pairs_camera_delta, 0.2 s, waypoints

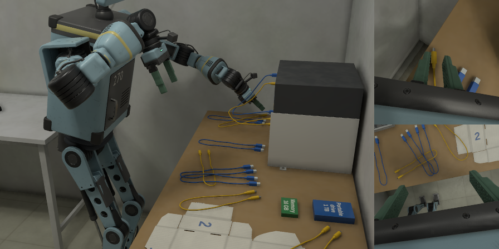R -60 -131 1388, 39 88 27, -24 38 -89, 110. L 352 -84 2075, 71 61 34, 11 38 -92, 22. Base. Camera 1632, -2 -92 -39

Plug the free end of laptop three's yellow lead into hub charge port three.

R: position x=+0 y=+0 z=+0 | L: position x=+6 y=+6 z=+3 rotation rx=-0.1 ry=-4.6 rz=-1.9 | base forward=+0 left=+0 turn_left=+0.0
